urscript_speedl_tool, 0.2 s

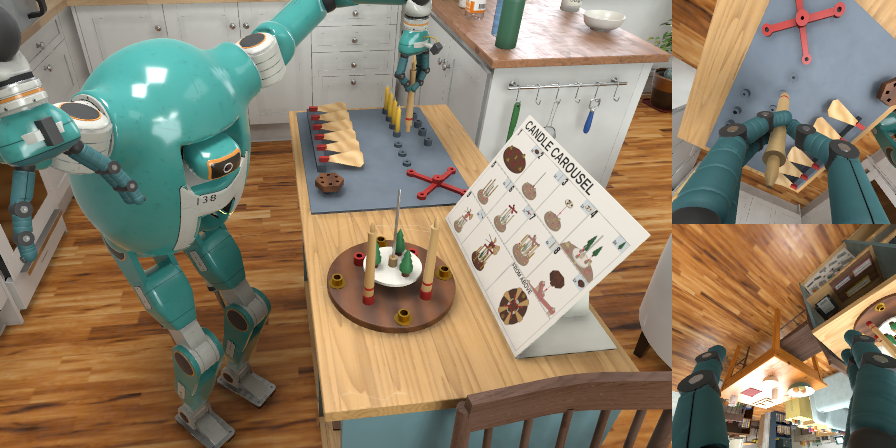R -320 389 529, 28 94 -20, 58 0 82, 126, tips 0 -75 146, 12 74 147, -12 74 147. L 198 504 1282, 2 100 4, -80 4 -60, 0, tips 0 9 144, 12 0 143, -12 -12 146. Base. Camera 728, 0 60 80, 100 -1 0

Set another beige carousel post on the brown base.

speedl(in_tool([0.000, 0.000, 0.000, 0.00, 0.00, 0.00]), a=5) # right
rq_move(0) # right
set_thumb([0.000, 0.000, 0.000]) # right
set_index([0.000, 0.000, 0.000]) # right
set_middle([0.000, 0.000, 0.000]) # right
speedl(in_tool([0.162, 0.220, -0.013, 0.00, 0.00, 0.00]), a=5) # left
rq_move(255) # left
set_thumb([0.000, 0.000, 0.000]) # left
set_index([0.000, 0.000, 0.000]) # left
set_middle([0.000, 0.000, 0.000]) # left
set_base([0.000, 0.000, 0.00])
